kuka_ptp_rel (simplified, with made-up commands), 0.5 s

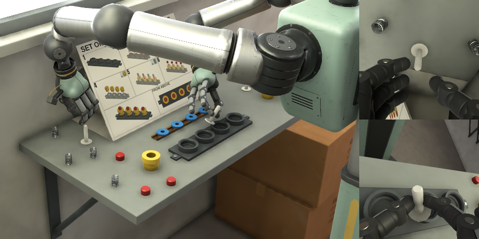R joints 87 16 -113 71 -69 61 48, 424 -12 79, -72 43 -54, 11 84 52, 7, tips 0 -14 145, 23 78 145, 0 11 146, -23 78 145. L joints 103 36 -124 64 -61 34 -48, 656 308 103, 1 -27 -96, 98 17 -4, 24, tips 0 22 145, 23 -20 147, 0 -20 147, -23 -20 147. Torso joints 692. Base. Camera -557 1239 942, 58 -65 -49, -73 -68 3

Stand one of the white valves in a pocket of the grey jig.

R: PTP_REL {A1 -4.23, A2 0.02, A3 6.73, A4 -0.43, A5 -0.79, A6 -3.85, A7 22.63}
R: GRIP(0.0)
L: GRIP(24.3)
